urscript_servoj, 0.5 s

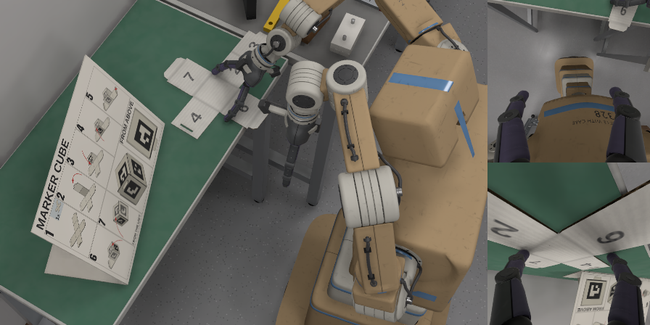R joints 117 37 -116 108 -41 -11 36, 532 -163 876, 55 35 -76, -54 84 0, 126, tips 0 -72 146, 0 71 147. L joints 170 -5 -115 83 -74 79 -99, 277 61 1125, 0 0 -100, 0 -100 0, 126, tips 0 75 146, 0 -74 147. Torso joints 370. Base. Camera 148 745 2398, 16 -43 -89, -94 -34 0
servoj([2.0366, 0.6503, -2.0314, 1.8878, -0.7074, -0.1998, 0.6335]) # right
rq_move(0) # right
set_thumb([0.000, -0.072, 0.146]) # right
set_index([0.000, 0.071, 0.147]) # right
servoj([2.9641, -0.0815, -2.0050, 1.4496, -1.2846, 1.3721, -1.7199]) # left
rq_move(0) # left
set_thumb([0.000, 0.075, 0.146]) # left
set_index([0.000, -0.074, 0.147]) # left
set_torso([0.370])
set_base([0.000, 0.000, 0.0000])

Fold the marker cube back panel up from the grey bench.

servoj([2.0296, 0.6474, -2.0266, 1.8981, -0.7105, -0.1966, 0.6523]) # right
rq_move(28) # right
set_thumb([0.000, -0.069, 0.147]) # right
set_base([0.000, 0.000, 0.0001])
